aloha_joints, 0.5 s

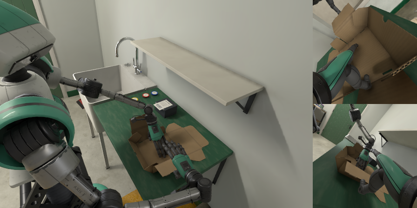R joints 20 33 2 66 100 -96 -93, 447 -286 100, 8 53 -84, 11 83 54, 96, tips 16 15 107, 27 143 97, 4 154 102, -18 145 98, -39 124 84. L joints 57 6 -77 51 83 -57 -59, 485 -61 -5, 2 13 -99, 5 99 13, 96, tips 15 -18 106, 26 -148 90, 4 -161 91, -18 -148 93, -38 -123 85. Torso joints 371. Base. Camera 99 -642 807, 45 67 -59, 84 -54 5
[1.001, 0.100, -1.337, 0.883, 1.451, -0.996, -1.027, 1.00, 0.015, -0.018, 0.106, 0.026, -0.148, 0.090, 0.004, -0.161, 0.091, -0.018, -0.148, 0.093, -0.038, -0.123, 0.085, 0.355, 0.577, 0.042, 1.148, 1.740, -1.681, -1.631, 1.00, 0.016, 0.015, 0.107, 0.027, 0.143, 0.097, 0.004, 0.154, 0.102, -0.018, 0.145, 0.098, -0.039, 0.124, 0.084, 0.371, 0.000, 0.000, 0.000]

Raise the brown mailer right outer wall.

[0.994, 0.065, -1.343, 0.814, 1.456, -0.998, -1.055, 1.00, 0.015, -0.016, 0.107, 0.028, -0.142, 0.099, 0.005, -0.151, 0.105, -0.018, -0.143, 0.100, -0.038, -0.123, 0.085, 0.320, 0.480, -0.002, 1.385, 1.706, -1.571, -1.431, 1.00, 0.016, 0.016, 0.107, 0.027, 0.144, 0.096, 0.003, 0.153, 0.102, -0.018, 0.145, 0.097, -0.039, 0.124, 0.084, 0.370, 0.000, 0.000, 0.000]
